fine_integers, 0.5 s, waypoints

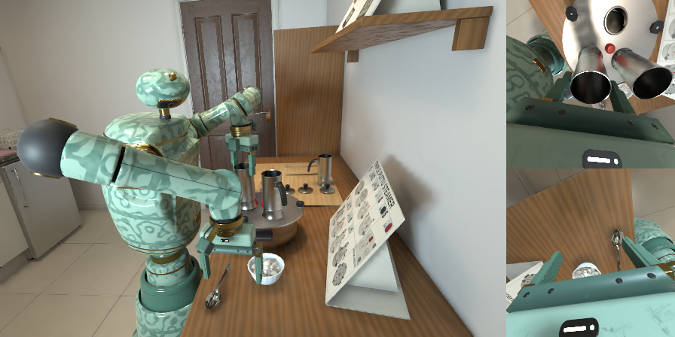R 362 -422 961, 1 1 -100, -99 10 0, 110. L 352 -46 1077, 1 -1 -100, 80 -60 1, 68. Base. Camera 474 -916 1388, -10 94 -33, 99 8 -6
36171,-42190,96120,-20973,23288,14,11000,35230,-4639,107738,28006,13925,5,6767,0,0,0

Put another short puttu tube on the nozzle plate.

36382,-42067,96133,-20989,23308,17,11000,35433,-4254,106214,28086,14047,-89,7849,20,21,12
